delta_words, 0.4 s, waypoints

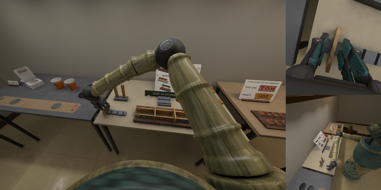R -302 580 510, 4 94 34, 99 0 -13, 32. Base. Camera 1443, 0 66 75, 100 0 0

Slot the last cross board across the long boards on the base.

R right 0 close 32 B500500500
